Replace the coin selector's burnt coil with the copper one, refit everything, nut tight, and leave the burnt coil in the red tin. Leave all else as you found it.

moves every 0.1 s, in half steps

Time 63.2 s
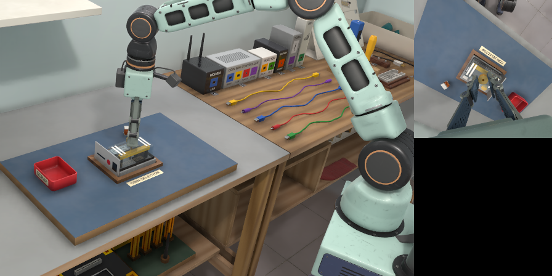C530 R483660517500600500506500400025e564559503

hold
hold
hold
R500492500
R500484500500508500500
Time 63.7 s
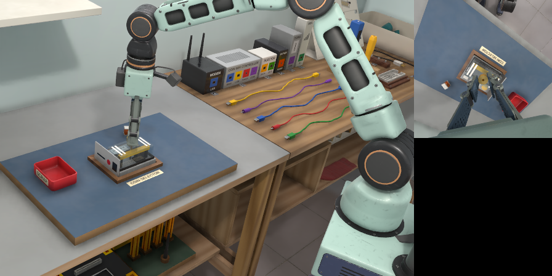C530 R483659517500600500505500400025e564559503

R500486500500546500500
R500494500500588500500
R500498500500606500500
R501496497500602500500
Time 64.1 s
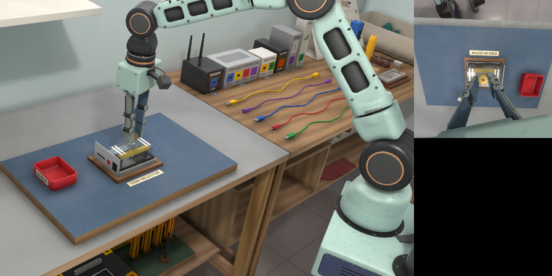C530 R483657517500600500445500417025e563557499

R503494486500578500500
R507496474501550502500
R514506458501536502500
R517514449500534500500
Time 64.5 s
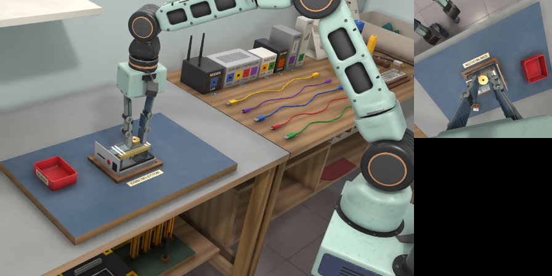C530 R485658510500600501417500444025e564554493

R518520444499534498500
R516524445498534501500
R514530448498534501500e504492482
R515534449500534500500e498496484
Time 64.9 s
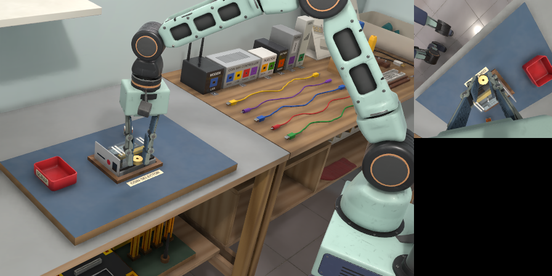C530 R488663500500600500406500465025e565552487

R513540455500534500500e493500481
R512544463498534501500
R508544476498534501500
R505540485500532500500
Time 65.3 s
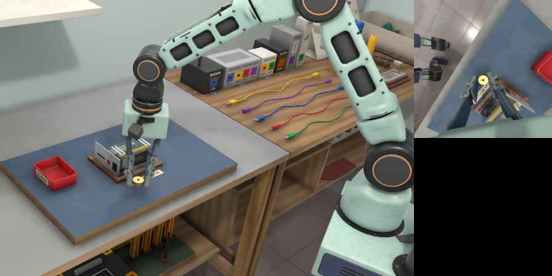C530 R490673492500600500400500493025e563552484

R502530493500520500500
R501518497
R500508500
R500504500
